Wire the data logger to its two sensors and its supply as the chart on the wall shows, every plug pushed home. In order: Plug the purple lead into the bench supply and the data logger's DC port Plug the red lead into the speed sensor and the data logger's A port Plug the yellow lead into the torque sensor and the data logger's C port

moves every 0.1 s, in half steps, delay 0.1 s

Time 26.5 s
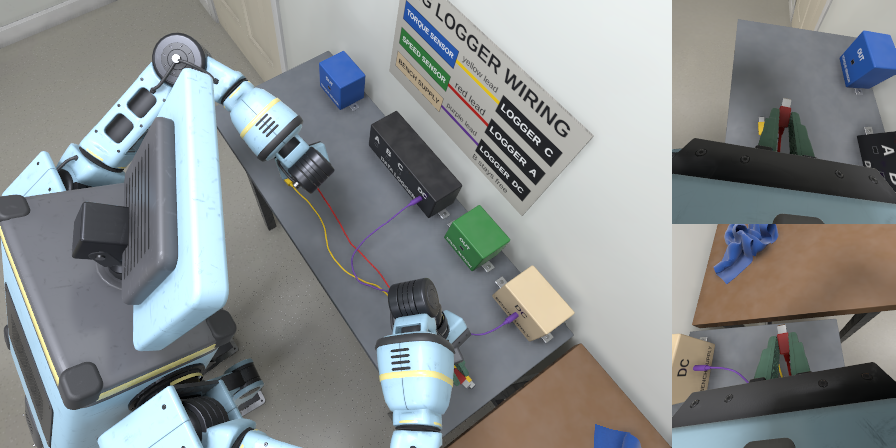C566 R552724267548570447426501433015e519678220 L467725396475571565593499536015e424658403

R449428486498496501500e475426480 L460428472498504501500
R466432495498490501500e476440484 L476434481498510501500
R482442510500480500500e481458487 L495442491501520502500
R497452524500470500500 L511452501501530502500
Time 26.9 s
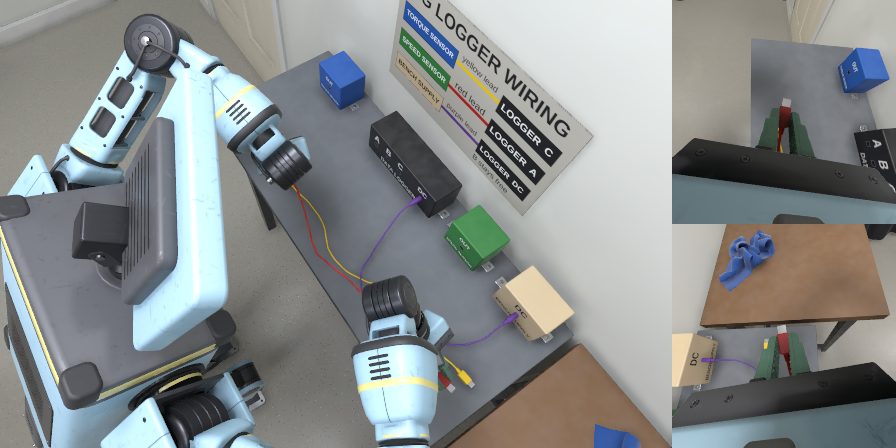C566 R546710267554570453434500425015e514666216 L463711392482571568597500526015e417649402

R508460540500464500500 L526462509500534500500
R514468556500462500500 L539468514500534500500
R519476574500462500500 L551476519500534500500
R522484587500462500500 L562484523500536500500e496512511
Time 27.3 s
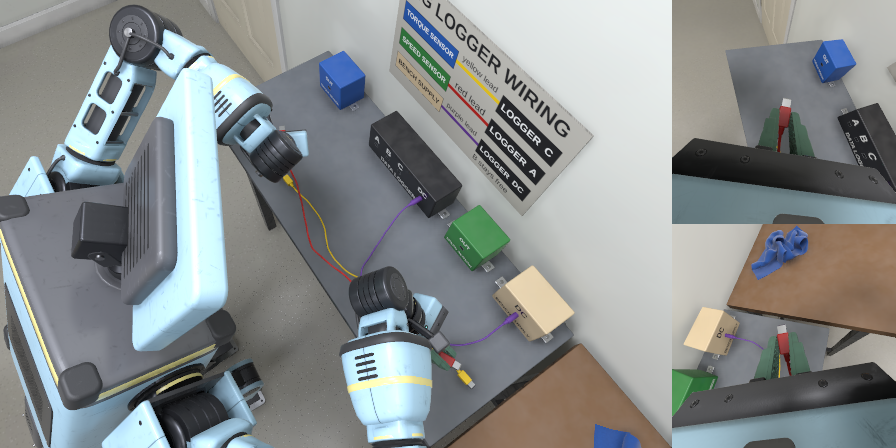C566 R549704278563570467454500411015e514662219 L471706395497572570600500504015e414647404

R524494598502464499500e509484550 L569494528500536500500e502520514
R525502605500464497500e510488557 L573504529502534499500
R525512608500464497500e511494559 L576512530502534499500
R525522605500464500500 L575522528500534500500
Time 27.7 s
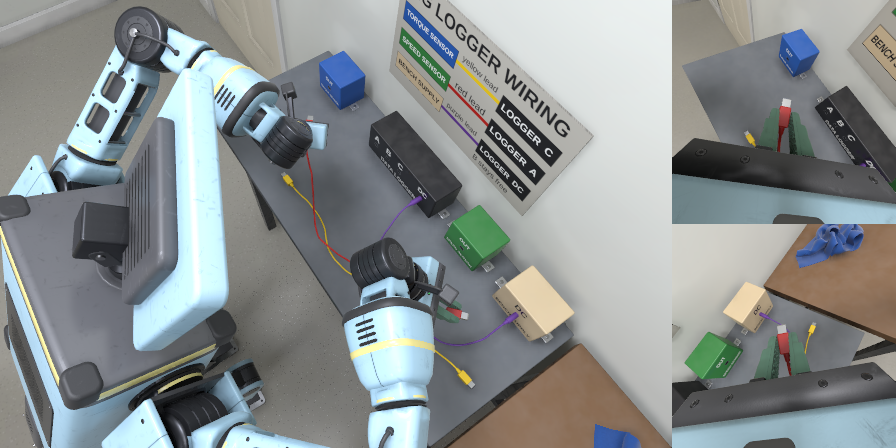C566 R554705300570570485479500402015e516660231 L486706401515571568598500478015e415651406

R522532602502464499500 L572532528500534500500
R521544598502464499500 L568544526502534499500
R518556588502462499500 L561556521500536497500
R514566578500462500500 L554566517499536498500
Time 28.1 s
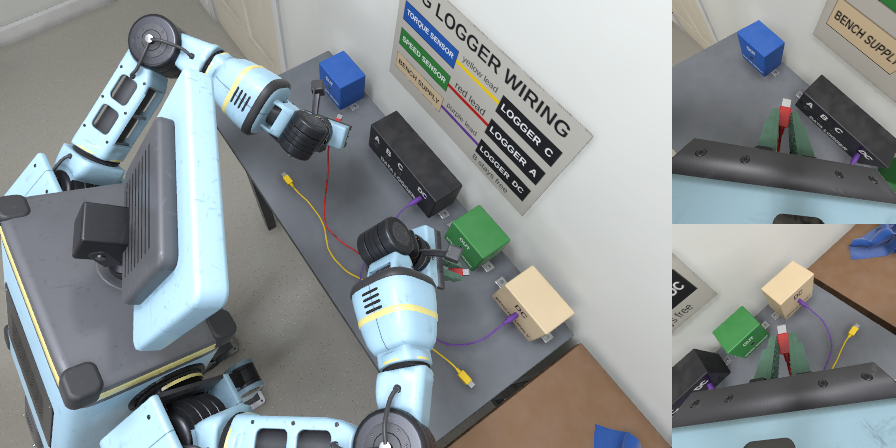C566 R558713321572569504506500400015e519664242 L501715407532571562589500454015e417658409

R512576563500462500500e513536518 L546576513500536500500e503540519
R510584555503462500500e512538511 L539586511500536500500e503542519
R511590543503462500500e513544502 L535592510500536500500
R513592536502464499500 L532592509499534498500
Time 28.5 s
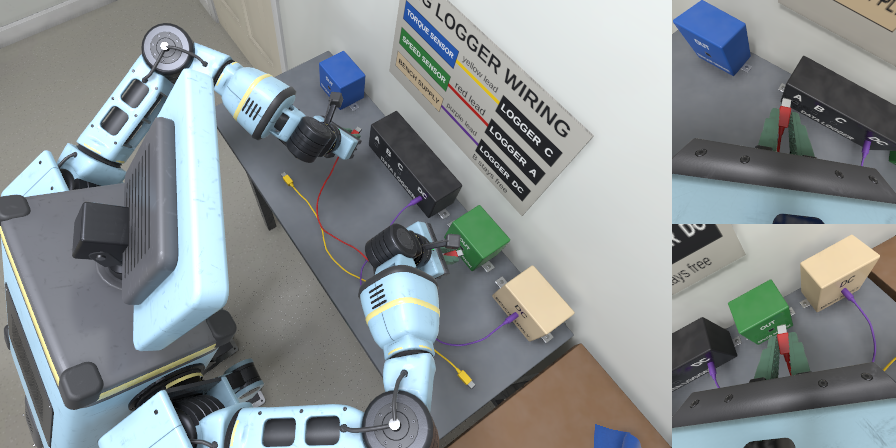C566 R560730334568569524534500406015e521673246 L509732409547571552574501433015e418668413

R516586528500466500500 L529586509499532498500
R517572520500472500500 L523572509500526500500
R512550511500480500500 L517552507500518500500
R508532506500488500500 L510530505499512498500
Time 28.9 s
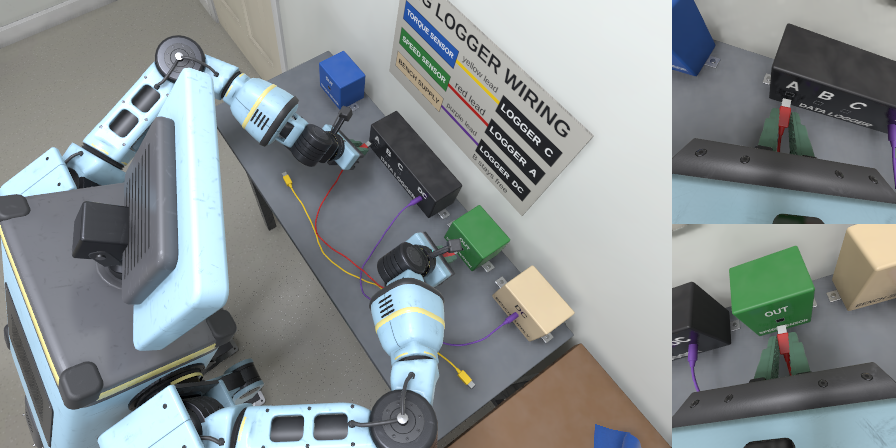C566 R564746339561570538553500415015e523682245 L515748411557571541559500419015e418678416

R504514502 L504514502
hold
hold
R500502500
hold
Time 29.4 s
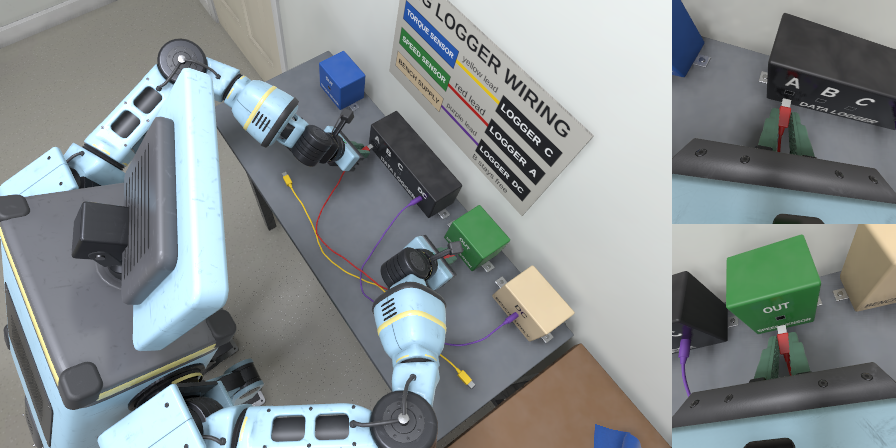C566 R564747339561569539554500416015e523683245 L515749412558571540557500418015e418679417

hold
hold
R503500500 L503500500
R507500502501500502500 L506502500501502502500
R510502505e501496504 L508502503501504502500
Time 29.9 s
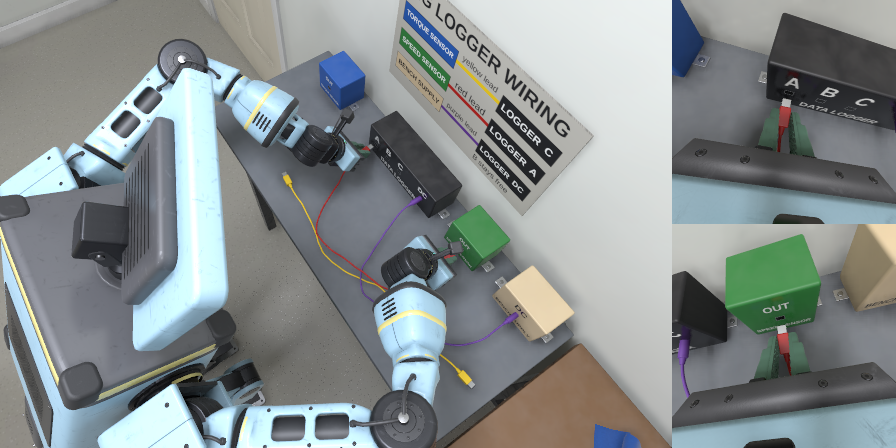C566 R565748339560570539554500416015e523683246 L516749412558571540557501418015e418679417

R511502506e499496508 L510502505e505498496
R509500508e499498508 L508500506e506496495
R510500505 L509498508
R510500505 L509500508
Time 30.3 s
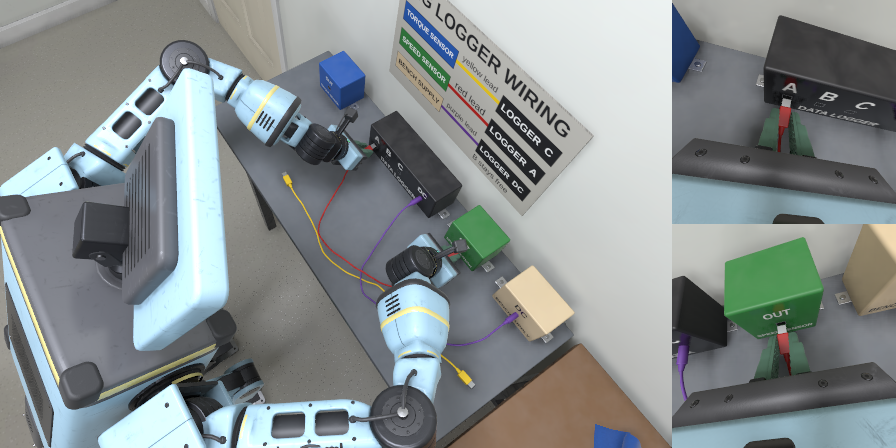C566 R567748341560570539554500416015e523683247 L518749413558571540556501417015e419679416

R509500508 L510500505
R509498508 L510498505
R511498506 L511498506
R515498508 L513498509
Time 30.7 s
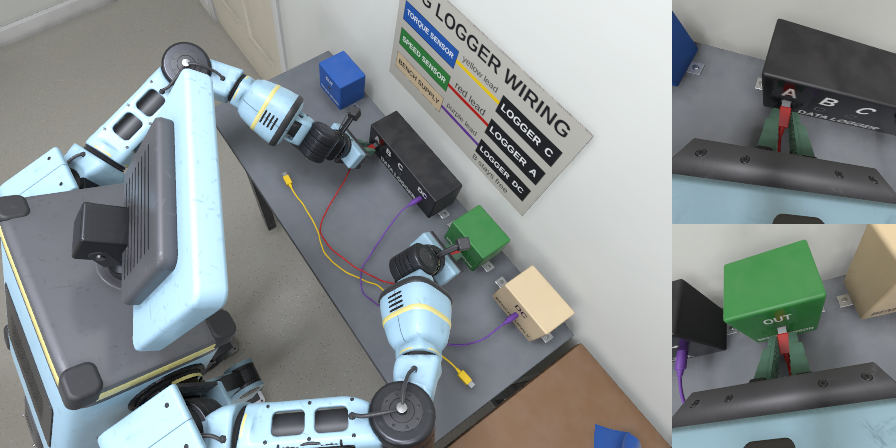C566 R568748342560570539554500416015e523683249 L519749414557572539556501417015e420679415

R515498508 L513498509
R516498510 L518498511
R520498511 L520498514
R522498513 L522500516
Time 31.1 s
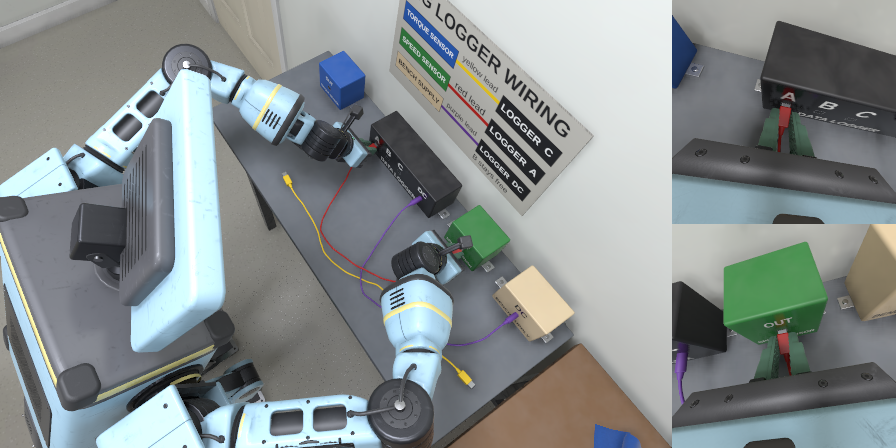C566 R569748342559571538554500416015e523683250 L520749415556573539556501417015e421680414

R522498513 L520500514
hold
R504502502502500499500 L505502503500500497500
hold
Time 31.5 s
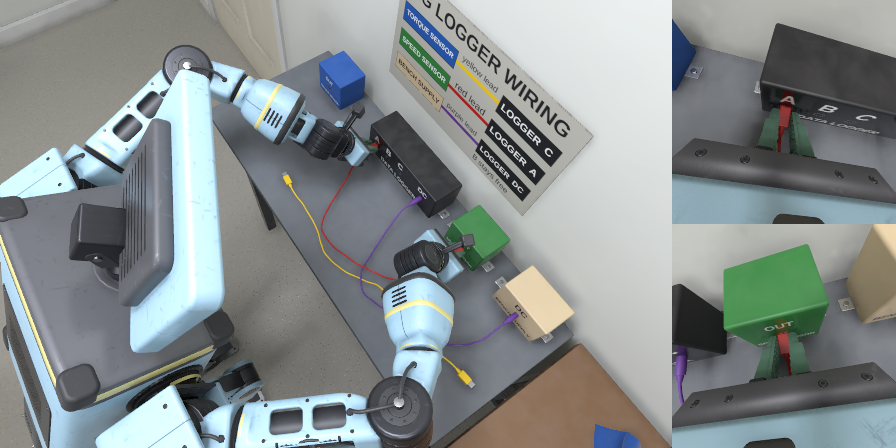C566 R570748343559571538554500416015e523683250 L521749415557573539556500417015e421680415

hold
L505502503
L505502503502500499500
hold
R504500502503500495500 L504500502502500496500
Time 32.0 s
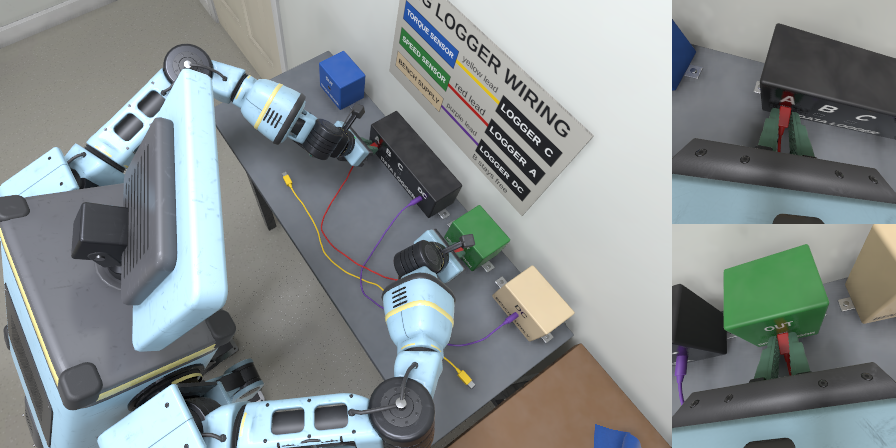C566 R570748343559571538554500416015e523683250 L521749415557573539556501417015e421680415

R500498500 L501500502
R499498498 L500500500
hold
hold
R500498500502500499536 L500500500502500499540
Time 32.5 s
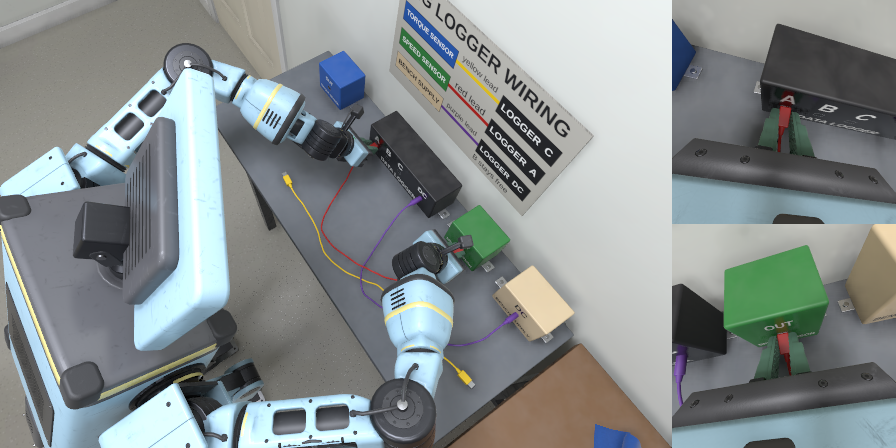C566 R570748343560570539554500416015e523684250 L521749415558572539556500417015e421680415

L501500502
hold
R502500499 L500498500500500500500
R496494495500502500500 L495492497500498500500
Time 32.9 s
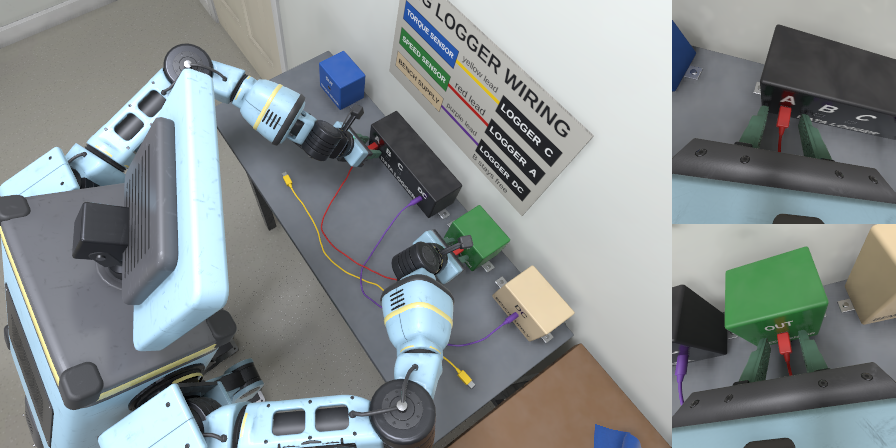C566 R570748343560569539554500416051e523684249 L521749415558571539556500417055e421680415

R491486489500506500500 L486484493500494500500
R487478479500518500500 L478480490500482500500
R489478469500532500500 L471480491500468500500
R493482464500538500500e497484505 L467482489498462501500e517482483
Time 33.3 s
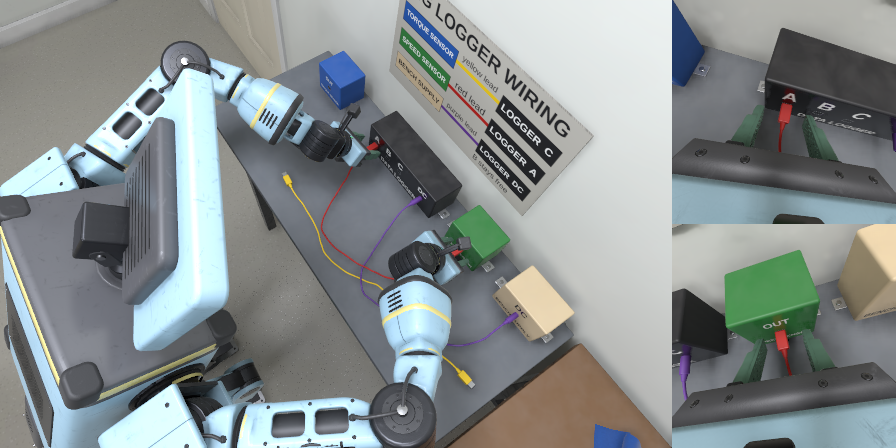C566 R568744338565569531543500410051e523682248 L516745413552571547566500425055e421678414

R496484459500538500500e498484504 L464484492498460501500e514480483
R498486452500538500500e497486497 L460486490500462500500
R501490443500538500500 L455490488500462500500
R503492436500538500500 L453492485500462500500
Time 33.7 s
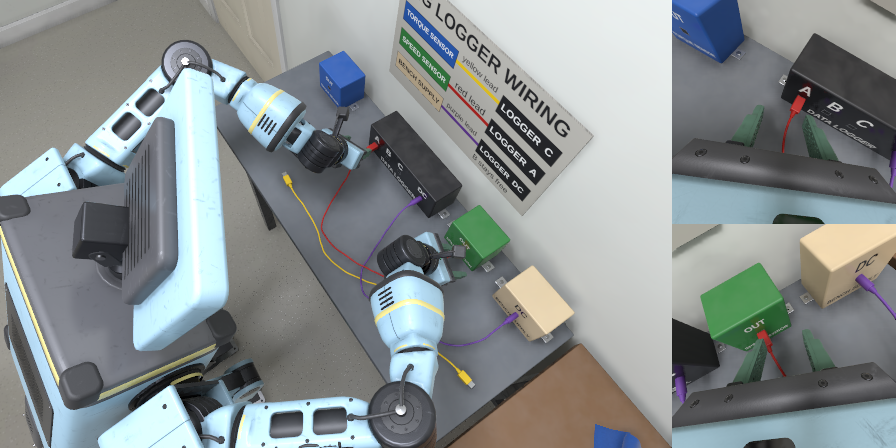C566 R567741328571569512515501401051e523679248 L507742411537572559585500448055e423675412

R502492429500538500500 L449492483500462500500
R503494421500538500500 L440496483498460501500e511490488
R505496414499538498500 L435496480498460501500e506490492
R505498408497538500500 L431498478498462501500e503492495
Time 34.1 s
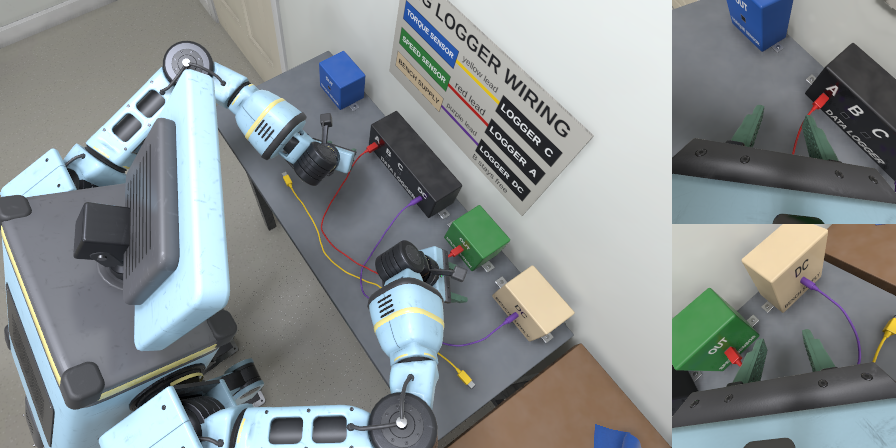C566 R568739311572568491487501401051e523678242 L495740407518572567597499474055e425673410

R504502404498538501500 L427504476498462501500
R504504401500540500500 L427506476500460500500
R503508402500538500500 L428510475500460500500
R501516406498538501500e496506464 L430516474498462501500e506502495
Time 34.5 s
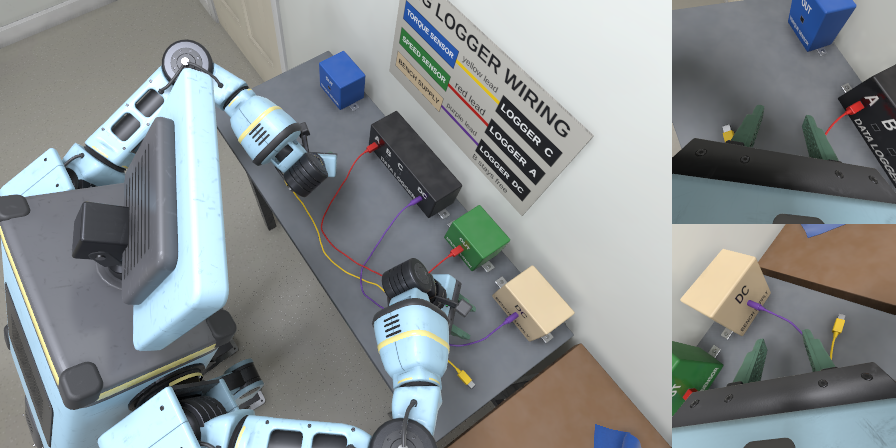C566 R569740290567569471460501409051e522680232 L479742402499572569600499503055e425673410

R501522412497538500500e496506471 L434522475498462501500e506494492
R501522428499534498500 L443524480498464501500e508494491
R501524443500528500500 L456524485498470501500e509496489
R501520462500520500500 L471520491498480501500e508496491
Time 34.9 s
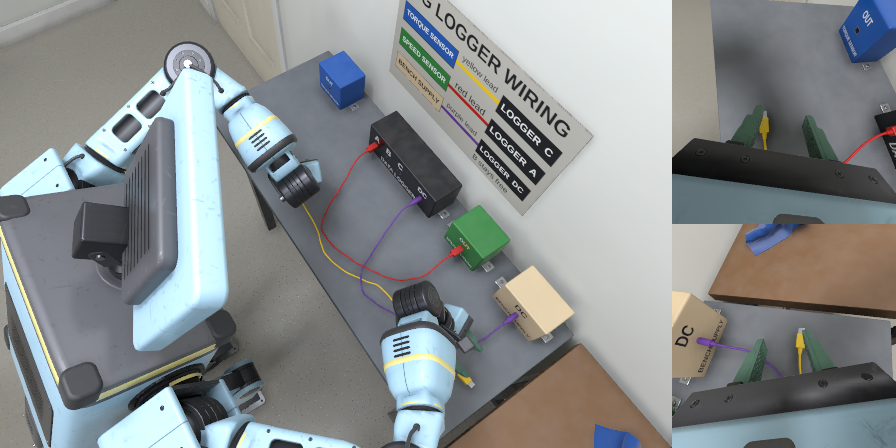C566 R569745274558568455438501422051e521682227 L467746397481572566596500528055e426672408

R500512479498512501500 L483514493498488501500e505494493
R499506493500506500500 L493506495500494500500
R499502498500502500500
hold
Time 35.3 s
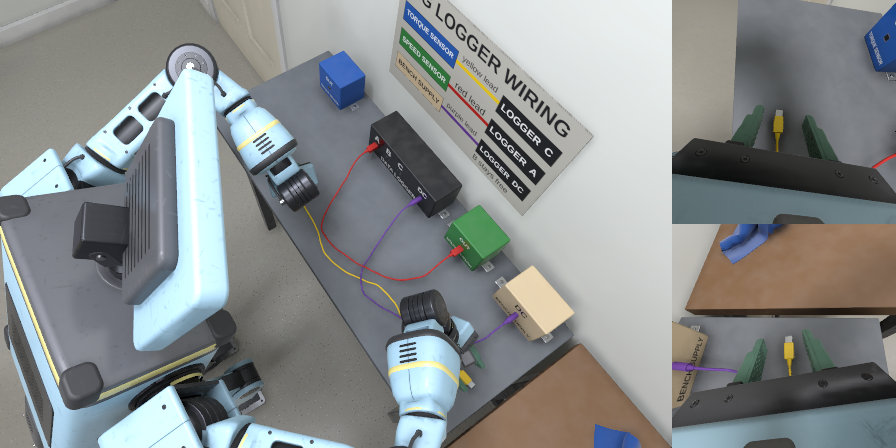C566 R569747271555568452433500425051e521683227 L465748396477572565594500533055e427671407

hold
hold
R500520503501500502484 L499522498497508500481
R500540503503502503500 L499540498496516501500
R498548501 L499546498497514500500
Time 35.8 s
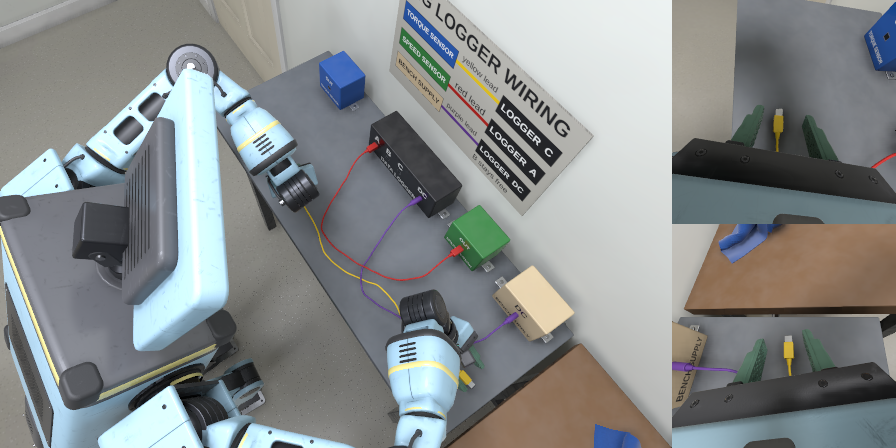C566 R569749271554569452433500425038e522685228 L465751396480573565595500530048e427674407

R498542501 L502542499
R500528500 L502528499500502500500
R500512500 L500512500
L500504500
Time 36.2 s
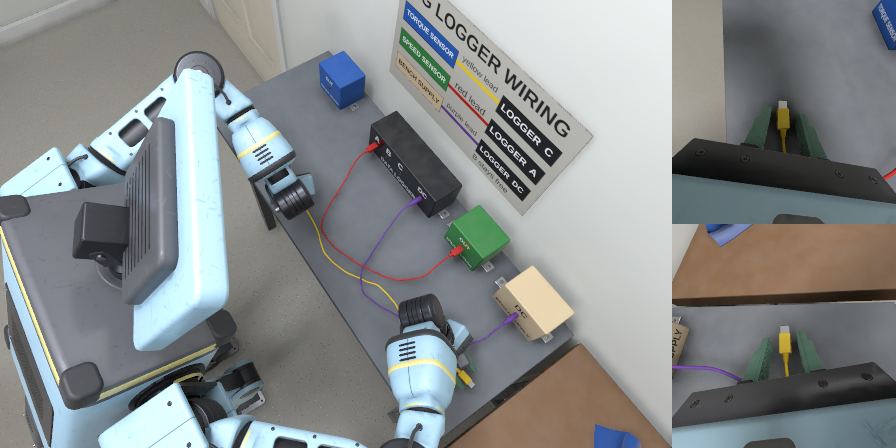C566 R569757271553569452433500426035e522688229 L465758396482574565597501525036e429677407

R500502500
R500502500
hold
R500502500501500502465 L500502500499500498464
hold
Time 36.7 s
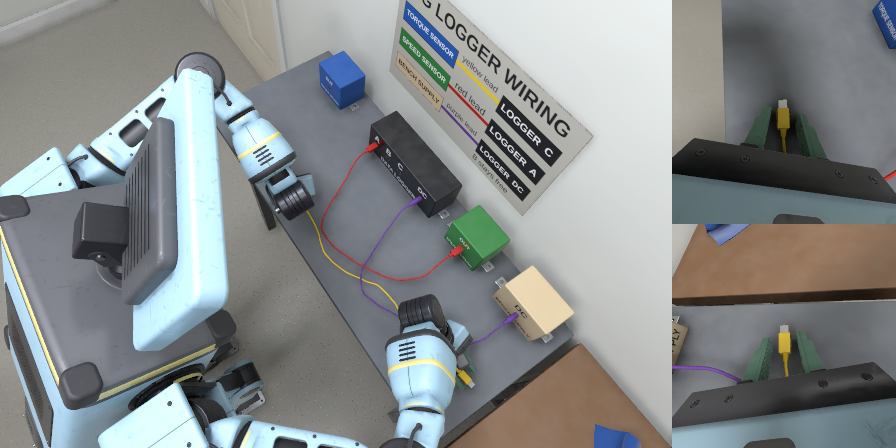C566 R569757271553570452433500426033e522688229 L464758396482574565597501525031e428677408

L502504499
L503504500500500500500
hold
hold
hold
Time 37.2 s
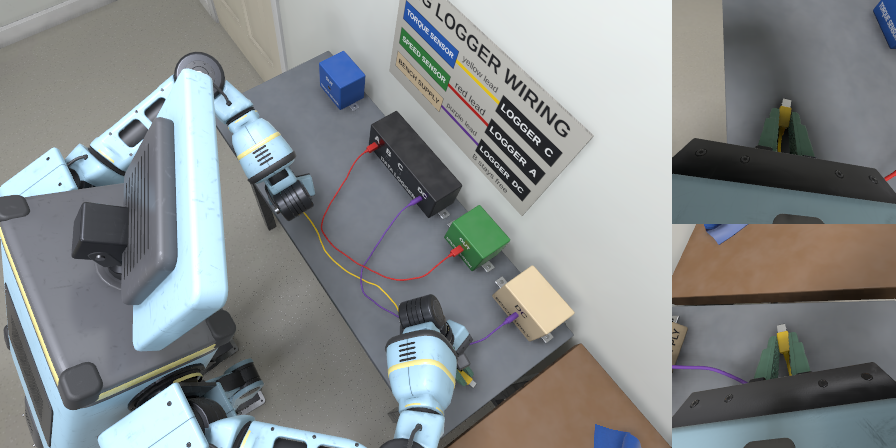C566 R569757271553570452433500426015e522688229 L464758395482574565597501525015e429677407

R498482501 L501486502
R493462501 L500464500
R477436501e494466487 L493436501e480454504
R459418501 L486418502
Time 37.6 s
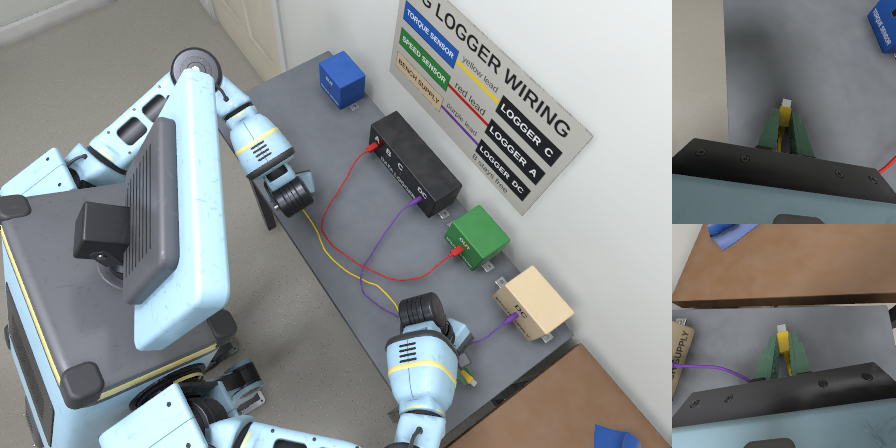C566 R566750271553570452433500426015e522684227 L464751396483574565597500525015e426672408

R443412504 L483414504
R434418504 L480418507
R432420503 L480420507
R432422503e487450498 L480422507
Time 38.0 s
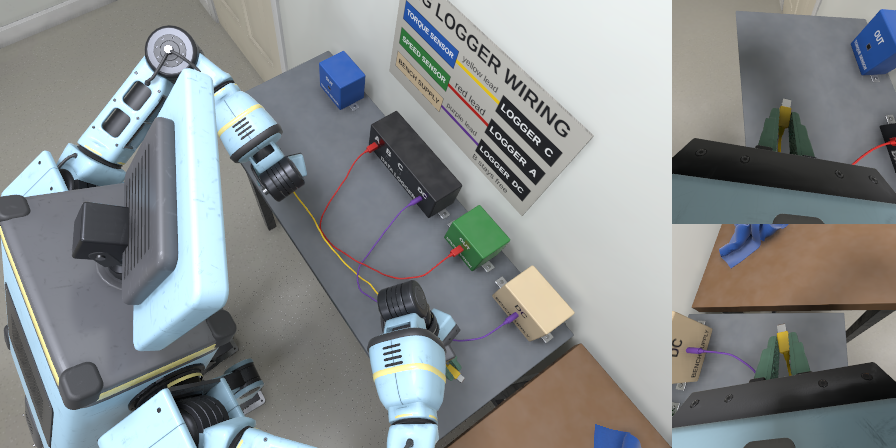C566 R551729272553570453433500426015e519677223 L460731397483574565597500525015e418662410

R437420507e485438505 L481420509
R445420510500500500500e485446505 L484422509500502500500
R462428520498490501500 L492428512500510500500
R475438529498478501500 L500438516501520502500e459468504
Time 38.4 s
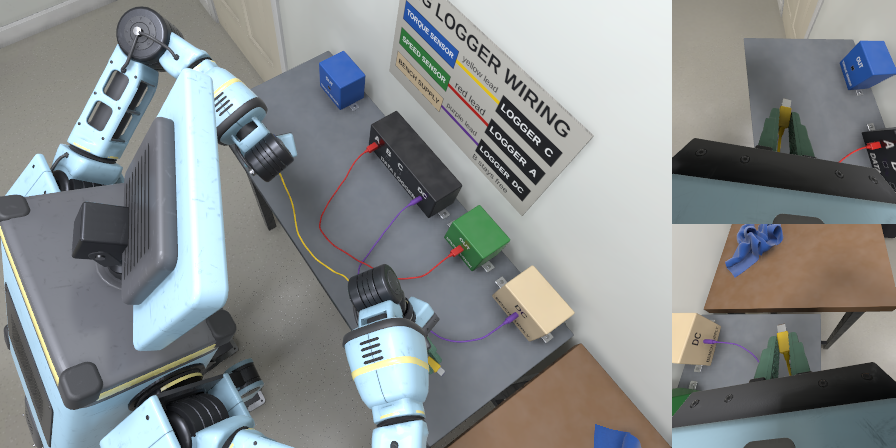C566 R541715274555570454436500423015e516666223 L457716399486574565598500522015e409653412

R485448550500470500500 L508450525501528502500e457474508
R489458567500468500500 L513458534500530500500
R489468586500468500500 L517468544500530500500
R490478596500470500500 L519478552500528500500
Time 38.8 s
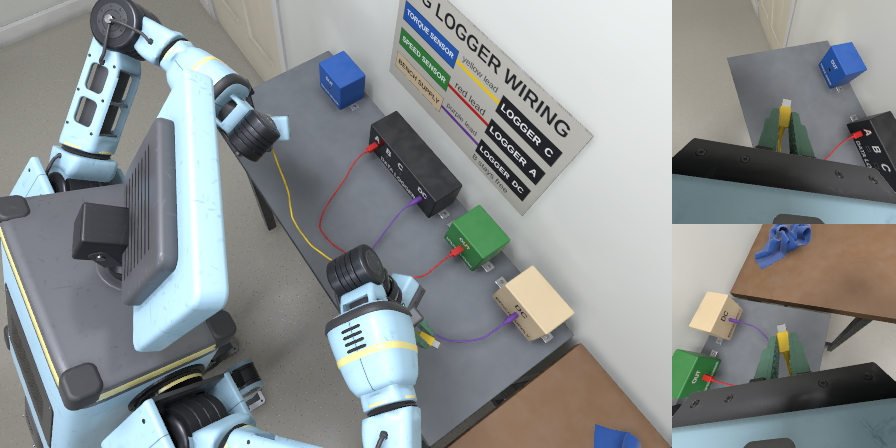C566 R538705291565570469457500410015e516660230 L460706407501574567600501498015e400650415

R490486604500472500500e500478574 L520486554502526499500
R489490607502474499500e497480579 L519492555502524499500
R488496608502476499500e496488580 L519498555500522500500
R486502610502478499500e495494583 L520500557500520500500e470538529
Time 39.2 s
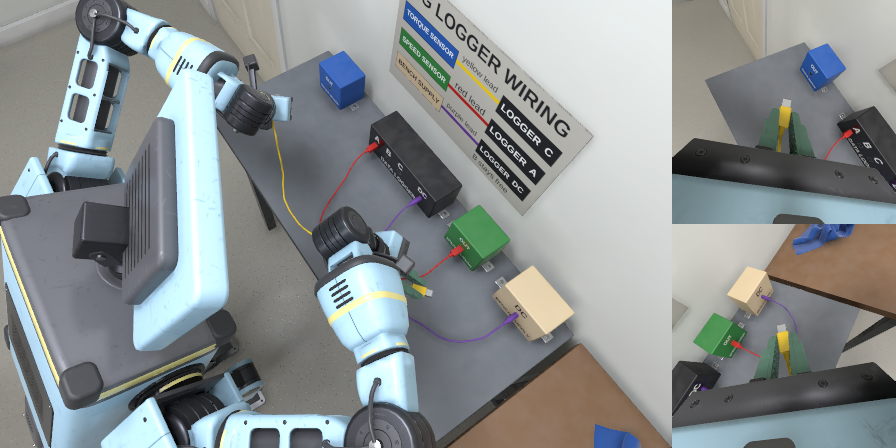C566 R535703314569570482475500403015e515656247 L464705419513574566598501481015e391653420

R488506608500478500500e492500583 L520504557500520500500
R488508608500478500500e488502581 L520508557502520499500
R486512607502480499500 L519512555502518499500e476540524
R486514607502480499500 L519514555500518500500e478546524
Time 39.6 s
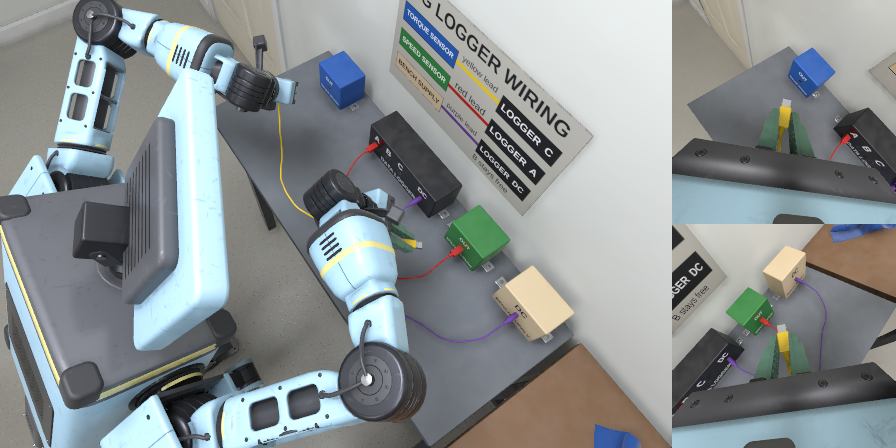C566 R533705337571569492489500401015e513657265 L468707432522574564594501467015e385661425

R486520607500478500500 L520520557500518500500
R487524604500478500500 L520524554502520499500
R488530603502478499500 L519530552502522499500
R487538598503476500500 L519536550500522500500
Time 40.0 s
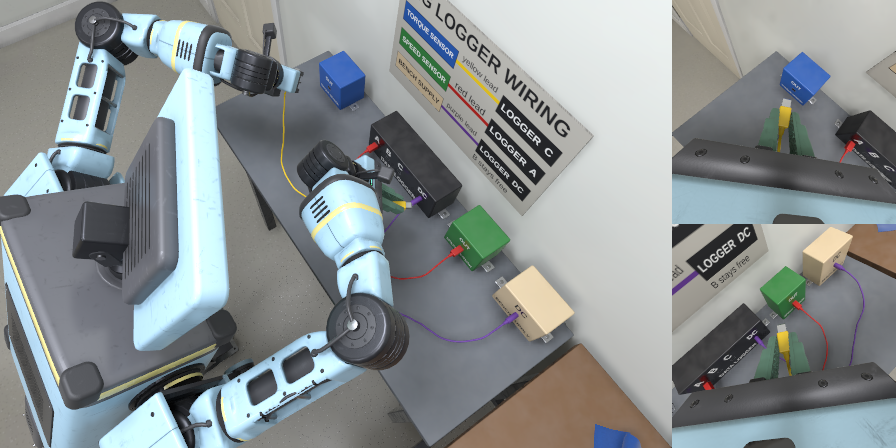C566 R530710357572570502503499400015e508662282 L472712442530574560589501455015e381669429

R487548595502474499500 L519546547500524500500
R491556590502472499500 L519556544502526499500
R493568580500470500500 L520568541500526497500e487532509
R495576571500468500500 L520574536499528498500
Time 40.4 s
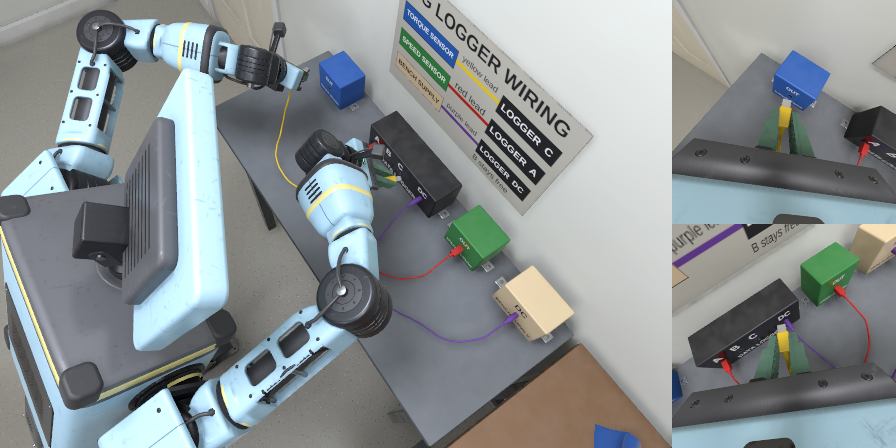C566 R527722377570570517524500403015e505671293 L476724452541574554579501439015e377676431

R500586561502468499500 L523582530500530500500
R505590551502466499500e503550513 L524588527500532500500
R511584538500468500500e507544505 L524582522500528500500e498528504
R515572527500474500500 L523572514500524500500
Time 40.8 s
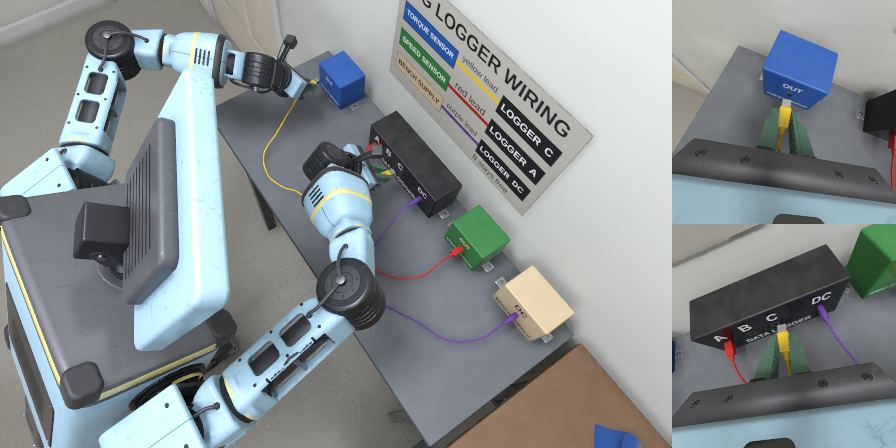C566 R528740389564570533546499411015e505681297 L481742458551574543564501423015e377683432

R515550514503482500500 L519548507502518499500
R509536508501488502500 L511534504500510500500
R505514503500494500500 L505512503499504498500
hold
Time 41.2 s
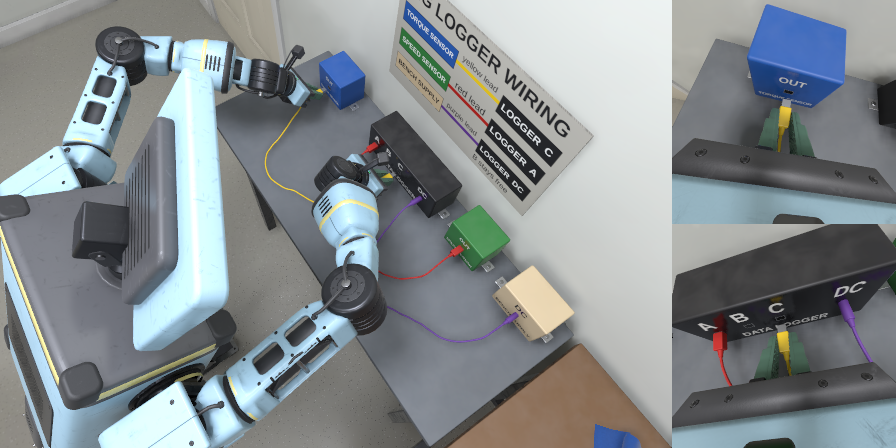C566 R530748391560570539554500416015e506687297 L484750459555574539557500418015e380687432

hold
hold
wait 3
R503498500 L501500502500502500500
R507498502500498500500 L505498503500504500500
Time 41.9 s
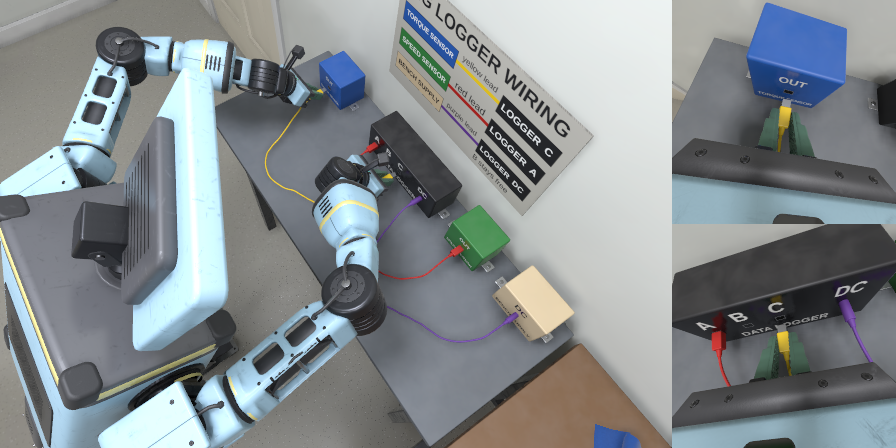C566 R530748391560570539554500416015e506686296 L484749460556574538556500417015e379687432

R508498503 L508498506500504500500
R510500505 L511500506
R510500505 L510500505
R510500505 L508500506
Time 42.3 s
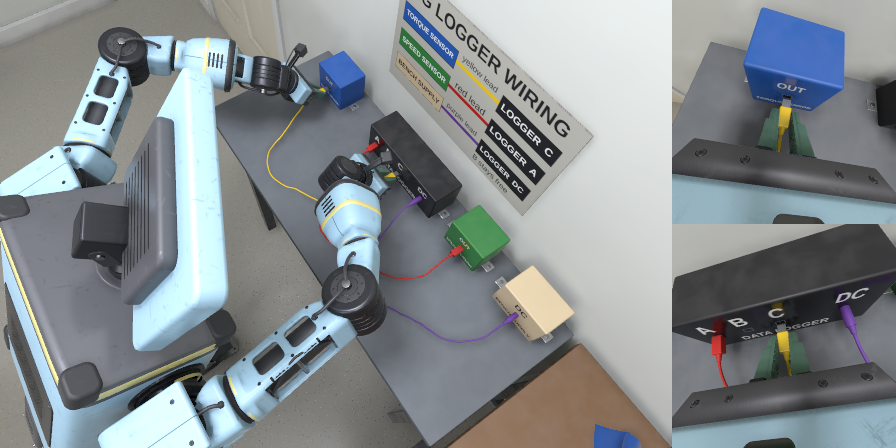C566 R532748392560570540555500417015e506687297 L486749461556574537555500416015e381687432

R508500506 L508500506
R509500508 L511500506
R512500508 L511500506
R514498507 L512500508
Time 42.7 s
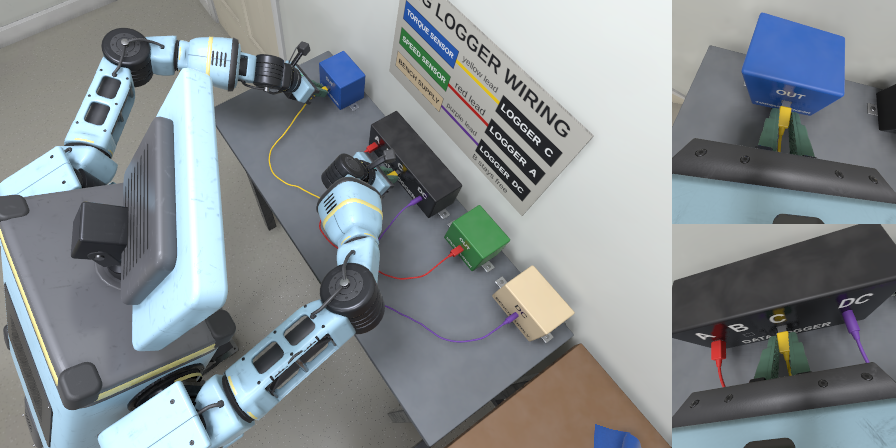C566 R534748394559570540555500417015e505688298 L488749462556574537555500416015e383687432

R514498507 L512500508
R515498508 L513500509
R519498510 L516500510
R520498511 L518500511
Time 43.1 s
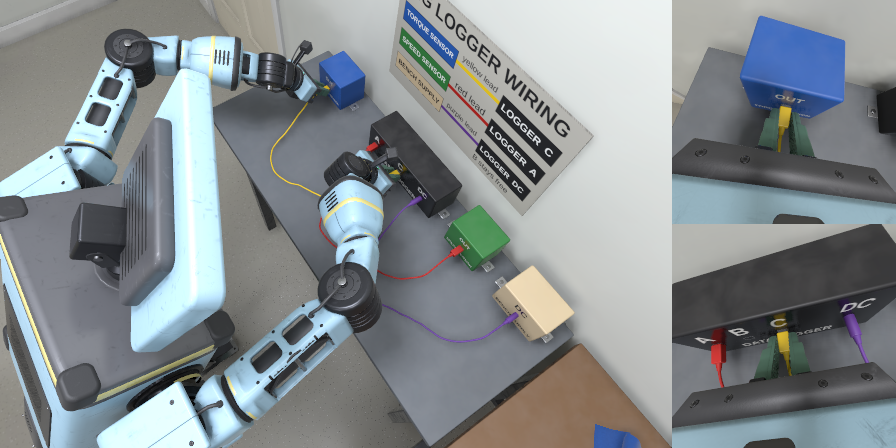C566 R535748395559571539555500417015e504689298 L489749463556574537555500417015e385687432

L515500508
R515498508
hold
R504502502502500499500 L505502503502500499500
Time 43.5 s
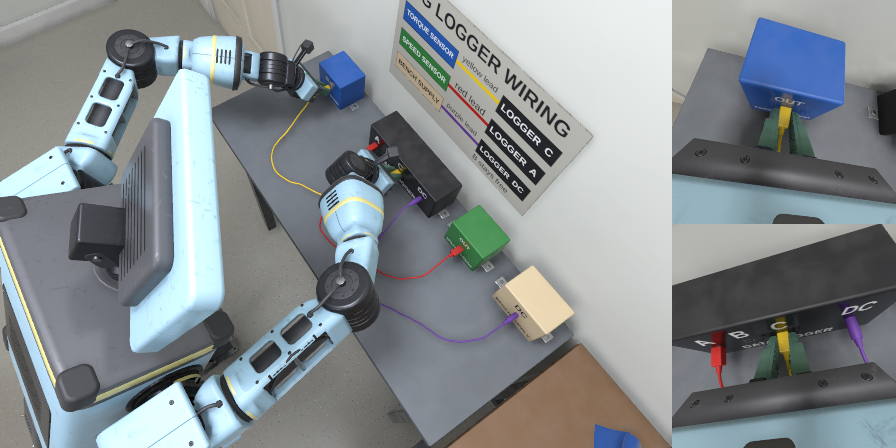C566 R535748395559571539555500417015e504689299 L489749463555575537555500416015e386687431

hold
L505502503
hold
hold
hold
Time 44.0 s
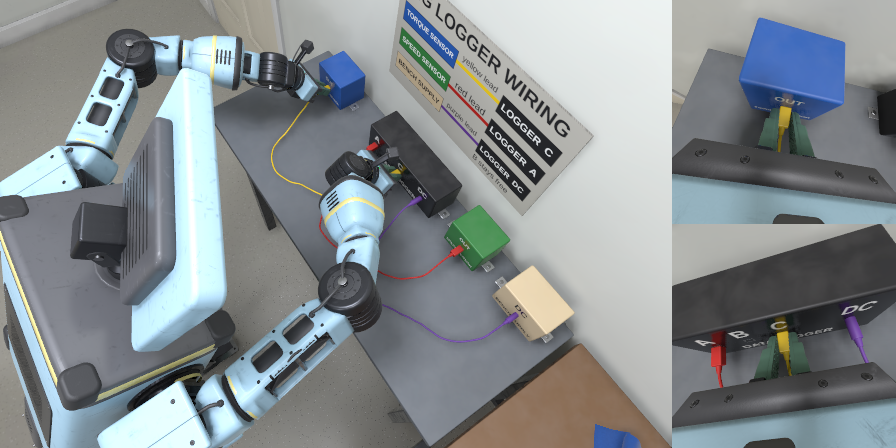C566 R535748395559570540555500417015e505689298 L489749463556574537555500417015e385687432

R504498499 L503500500500500497500
R502498499 L500500497
hold
R502498499500500497500
hold
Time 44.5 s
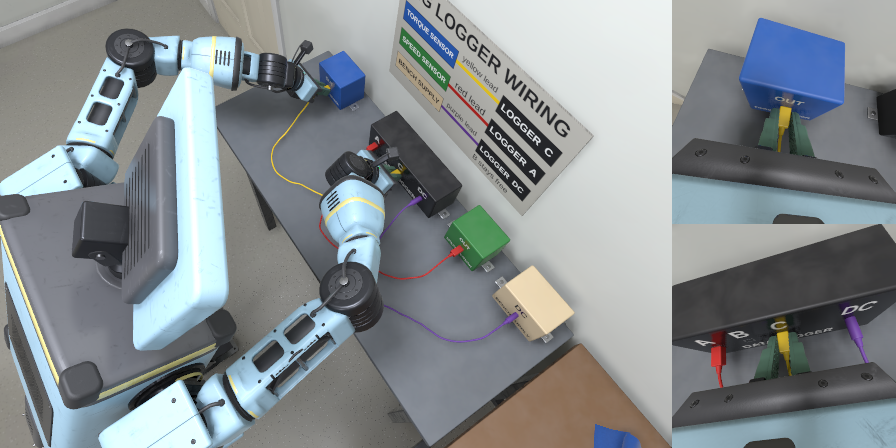C566 R535748395559570540556500417015e505689298 L489749463556574537555500417015e384687432

hold
R502498499500500500535 L502500499500502500535
R503498500
L500500500500500500500
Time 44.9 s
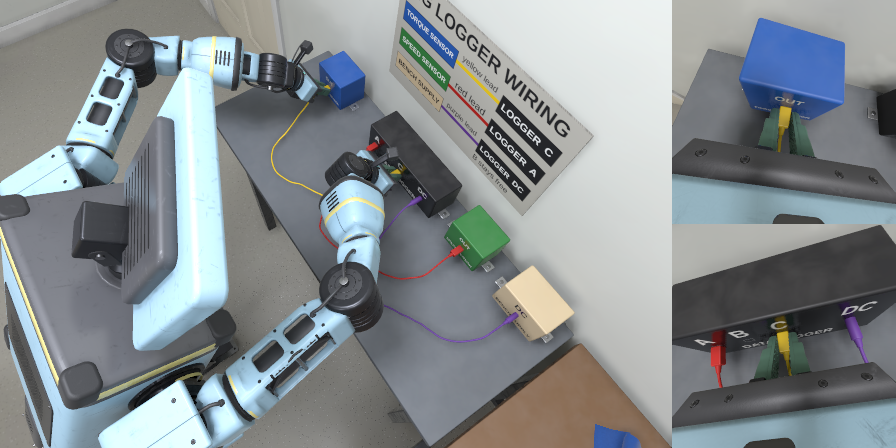C566 R535747394560570540556500417034e505688298 L489749463557574537554500416033e385687432

R497500500 L498498501
R488488492 L489486494
R476470484 L477468486
R458448473 L458446473
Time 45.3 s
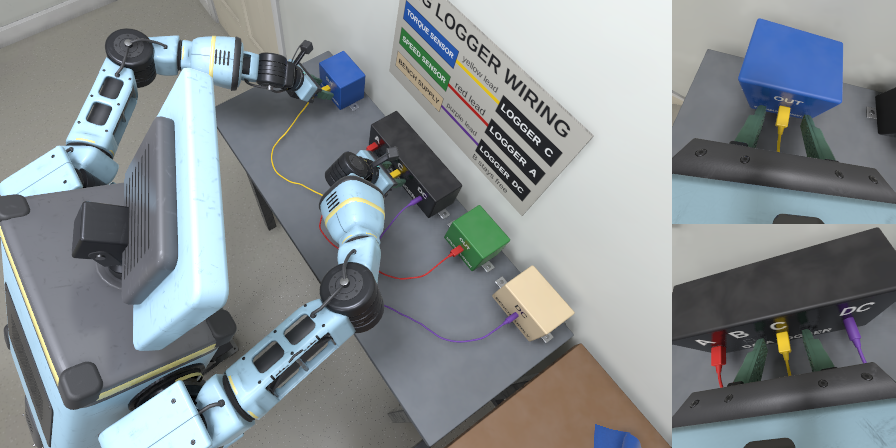C566 R534746393560570540556500417050e506686296 L488747462557574537555500416050e381686432

R442432463 L446430465
R439430460 L445426463
R446438465e503446476 L450434467e442476497
R462456475 L462452475
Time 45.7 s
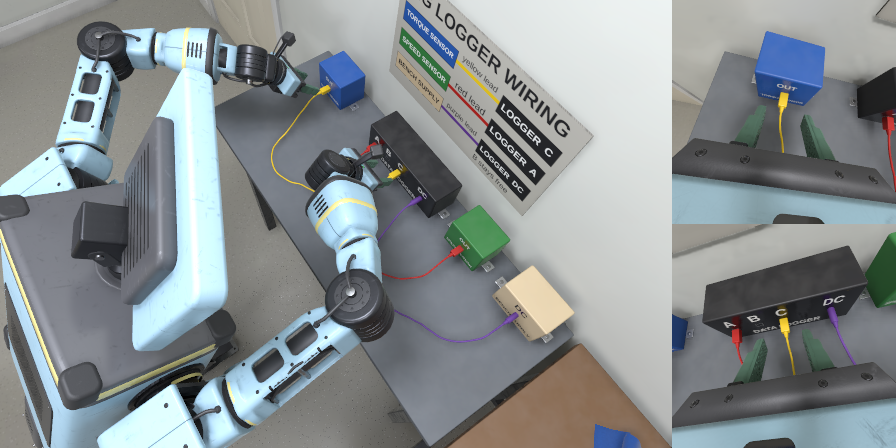C566 R522732386560569540556500417050e508674290 L477733455557573537555500416050e368681432

R476472484 L477470486
R489488494 L490488495
hold
L500500500
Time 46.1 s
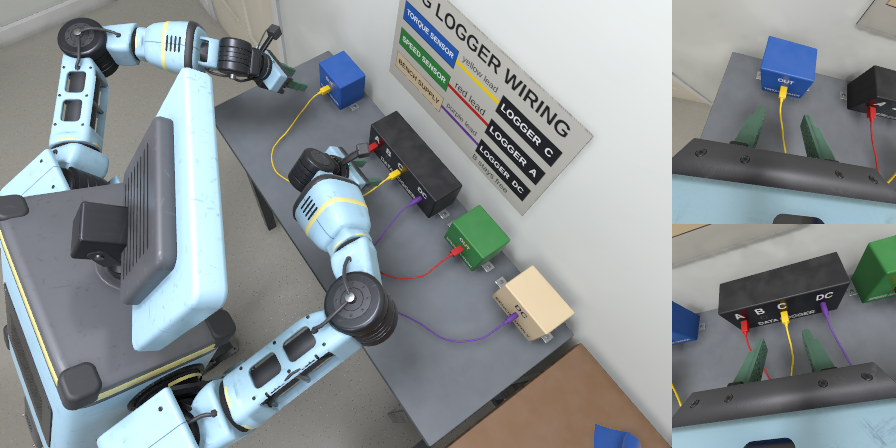C566 R518726383560570540556500417050e508671289 L473727452557574537555500416050e364680432

hold
hold
hold
hold
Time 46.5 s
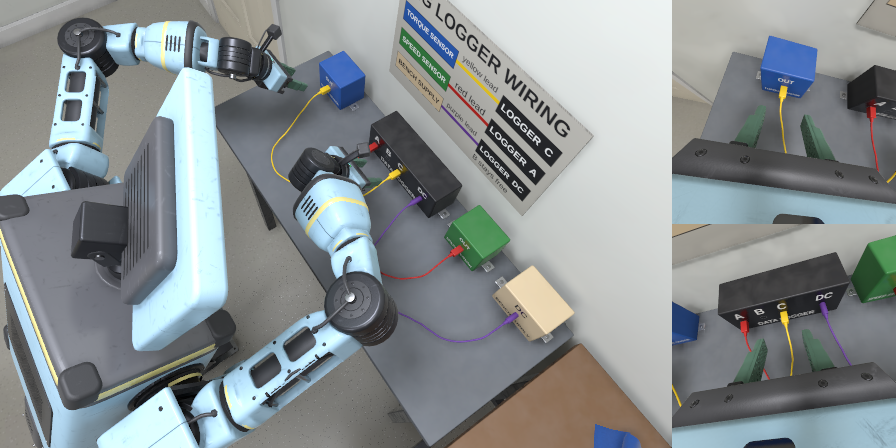C566 R518726383560570540556500417050e508671289 L473727452557574537555500416050e364680432

hold
hold
hold
hold
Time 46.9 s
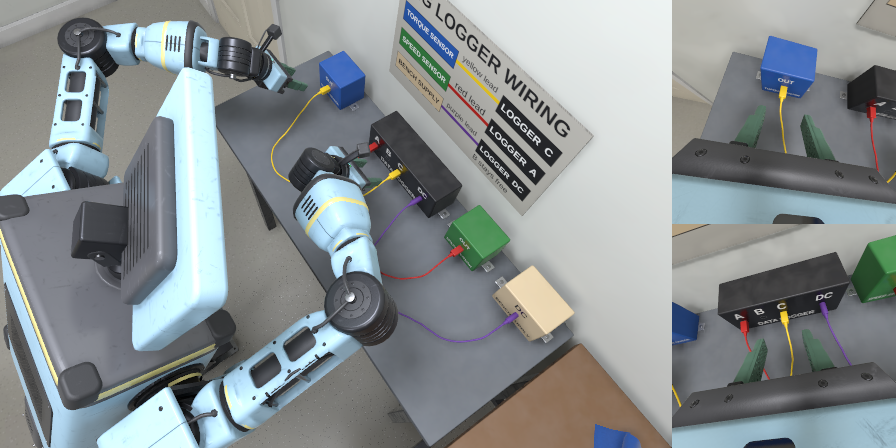C566 R518726383560570540556500417050e508671289 L473727452557574537555500416050e364680432

done
